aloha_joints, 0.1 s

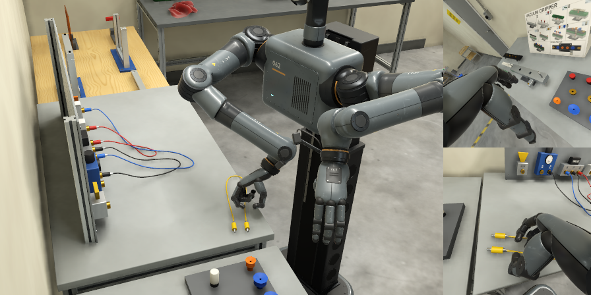R joints 85 10 -104 111 -137 95 7, 336 72 40, 31 38 -87, 65 -75 -10, 11, tips 18 27 108, 26 65 109, 6 44 75, -13 40 67. L joints 69 125 -67 122 -101 68 -112, 441 436 303, 0 0 -100, -71 -71 0, 96, tips 17 13 122, 29 -106 123, 6 -107 125, -18 -107 121. Torso joints 730. Base. Camera 1175 1002 1075, -52 -66 -54, -80 61 2
[1.207, 2.180, -1.171, 2.129, -1.755, 1.187, -1.957, 1.00, 0.017, 0.013, 0.122, 0.029, -0.106, 0.123, 0.006, -0.107, 0.125, -0.018, -0.107, 0.121, 1.484, 0.182, -1.815, 1.933, -2.384, 1.662, 0.126, 0.11, 0.018, 0.027, 0.108, 0.026, 0.065, 0.109, 0.006, 0.044, 0.075, -0.013, 0.040, 0.067, 0.730, 0.000, 0.000, 0.000]

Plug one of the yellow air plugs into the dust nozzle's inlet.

[1.207, 2.182, -1.173, 2.129, -1.754, 1.185, -1.958, 1.00, 0.017, 0.013, 0.122, 0.029, -0.106, 0.123, 0.006, -0.107, 0.125, -0.018, -0.107, 0.121, 1.483, 0.180, -1.814, 1.932, -2.384, 1.665, 0.125, 0.11, 0.017, 0.027, 0.107, 0.026, 0.065, 0.109, 0.006, 0.044, 0.074, -0.013, 0.040, 0.067, 0.730, 0.000, 0.000, 0.000]
